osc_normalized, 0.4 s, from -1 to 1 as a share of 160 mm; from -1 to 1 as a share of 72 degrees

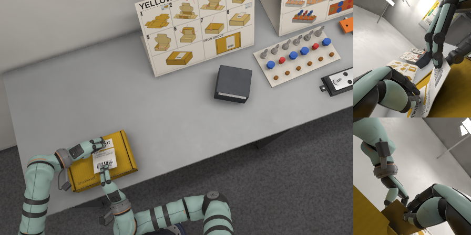R 449 -23 952, 94 1 -34, 34 1 94, 0, tips 13 35 104, 18 43 104, 3 43 105. L 528 -26 934, 14 -48 -86, -25 83 -50, 0, tips 12 -36 103, 18 -47 105, 4 -47 105. Base. Camera 271 -212 1932, 26 -9 -96, -32 -95 0

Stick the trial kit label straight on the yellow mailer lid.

[0.005, -0.029, -0.003, -0.001, 0.001, 0.043, 1.00, 0.000, 0.000, 0.000, 0.000, 0.000, 0.000, 0.000, 0.000, 0.000, 0.000, 0.000, 0.000, 0.000, 0.000, 0.000, 0.76, 0.008, 0.019, 0.004, 0.000, 0.000, 0.000, 0.000, 0.000, 0.000, 0.000, 0.000, 0.000]
